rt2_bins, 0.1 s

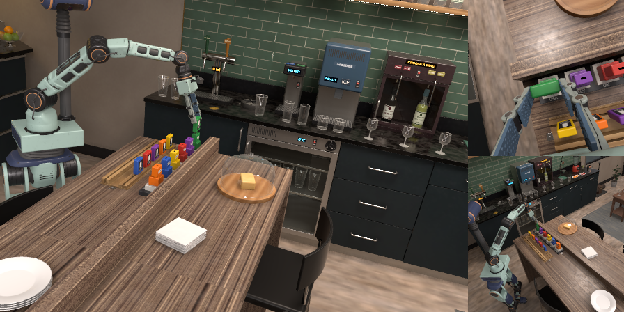R 370 601 197, 27 23 -93, 62 -78 -1, 49. Base. Camera 2030 -442 842, -73 57 -39, 57 81 12

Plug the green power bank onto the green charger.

0 128 128 126 128 128 128 182 128 128 128
